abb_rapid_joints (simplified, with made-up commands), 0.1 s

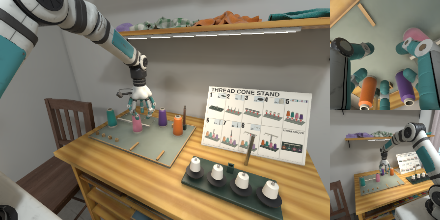R joints -7 36 84 0 61 7, 662 76 154, -1 0 -100, 100 0 -1, 67, tips 0 -41 147, 39 -13 147, 25 34 147, -25 33 147, -39 -12 147. Torso joints 643. Base. Camera 106 -348 490, 80 42 -42, 45 -89 -3
MoveAbsJ [-7.0,35.8,84.1,0.3,60.8,7.0], v10, fine, tool0;
g_MoveTo 67.2;
Set_thumb [0.0,-41.3,146.8];
Set_index [39.3,-12.7,146.8];
Set_middle [24.7,34.1,146.6];
Set_ring [-24.6,33.2,146.7];
Set_little [-39.4,-12.5,147.0];
Set_torso [643.3];
Set_base [0.0,0.0,0.0];

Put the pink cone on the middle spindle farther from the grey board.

MoveAbsJ [-11.0,40.6,76.2,0.4,63.4,11.0], v400, fine, tool0;
g_MoveTo 67.4;
Set_thumb [0.0,-41.4,146.7];
Set_index [39.1,-13.3,146.8];
Set_middle [24.6,34.5,146.8];
Set_ring [-24.3,33.5,146.6];
Set_little [-39.7,-12.6,147.1];
Set_base [0.2,-0.1,0.0];
